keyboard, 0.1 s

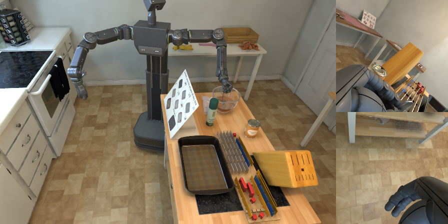R -600 912 1254, -38 85 36, 64 52 -57, 30, tips 13 18 105, 20 60 105, 5 61 105, -8 34 55, -18 33 50. L 408 796 1182, -53 21 -82, -84 -4 54, 0, tips 13 -33 103, 19 -41 105, 5 -41 104, -9 -36 47, -18 -36 43. Base. Camera 1894, 2 64 77, 100 -3 0

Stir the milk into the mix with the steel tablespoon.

L> d10 w3
